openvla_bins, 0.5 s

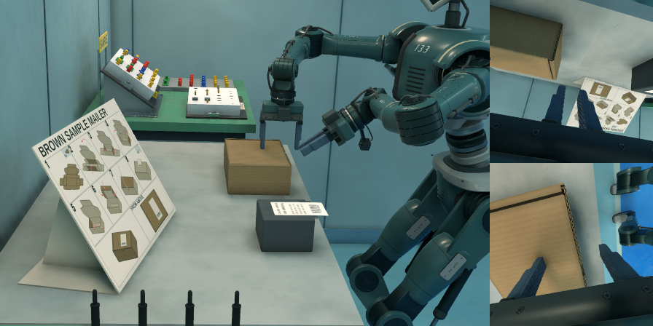R 96 -50 1875, -5 96 29, 100 2 9, 84. L 148 -35 1676, -84 53 11, 6 30 -95, 20. Base. Camera 1398, 4 -95 -30

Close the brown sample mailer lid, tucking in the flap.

128 117 125 129 128 128 195 124 129 120 149 126 130 47 128 128 128
